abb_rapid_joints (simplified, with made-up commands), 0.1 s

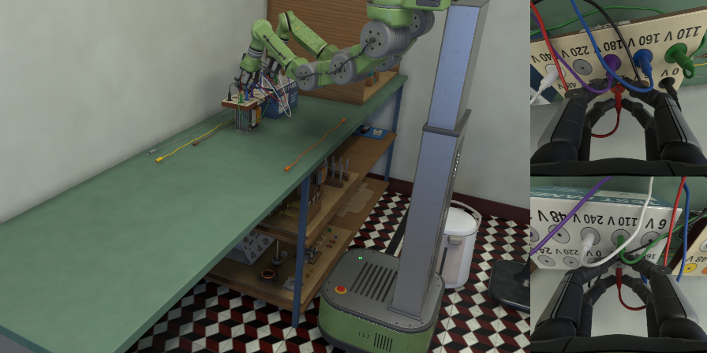R joints 6 33 31 55 136 129 33, 696 -247 175, 29 1 -96, -10 99 -1, 3, tips 18 -10 147, 18 9 147, -18 11 147, -18 -10 147. L joints -21 47 10 61 131 125 56, 693 -16 172, 31 -3 -95, 17 99 2, 4, tips 18 10 147, 18 -10 147, -18 -11 147, -18 11 147. Torso joints 691. Base. Camera -300 1691 742, 41 -80 -44, -88 -47 3
T_ROB_R: MoveAbsJ [5.6,33.1,31.5,55.3,136.0,129.2,33.0], v10, fine, tool0;
T_ROB_R: g_MoveTo 3.1;
T_ROB_R: Set_thumb [18.4,-9.8,146.9];
T_ROB_R: Set_index [18.4,9.3,146.8];
T_ROB_R: Set_middle [-18.4,10.7,146.8];
T_ROB_R: Set_ring [-18.4,-10.3,146.7];
T_ROB_L: MoveAbsJ [-21.1,46.8,10.3,61.0,131.3,124.9,55.8], v10, fine, tool0;
T_ROB_L: g_MoveTo 3.9;
T_ROB_L: Set_thumb [18.3,10.0,146.8];
T_ROB_L: Set_index [18.4,-9.9,146.7];
T_ROB_L: Set_middle [-18.4,-10.6,146.8];
T_ROB_L: Set_ring [-18.4,10.9,146.9];
Set_torso [690.6];
Set_base [0.0,0.0,0.0];

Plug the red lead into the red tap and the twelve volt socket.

T_ROB_R: MoveAbsJ [5.7,33.1,30.9,55.4,136.6,128.5,33.4], v30, fine, tool0;
T_ROB_R: g_MoveTo 3.3;
T_ROB_R: Set_index [18.4,9.6,146.4];
T_ROB_R: Set_middle [-18.4,-22.3,126.8];
T_ROB_R: Set_ring [-18.4,21.6,127.8];
T_ROB_L: MoveAbsJ [-21.1,46.7,10.1,61.1,131.7,124.4,56.2], v20, fine, tool0;
T_ROB_L: Set_index [18.4,-10.0,147.0];
T_ROB_L: Set_middle [-18.4,16.4,131.8];
T_ROB_L: Set_ring [-18.4,-15.1,132.9];
Set_base [0.0,0.1,0.0];
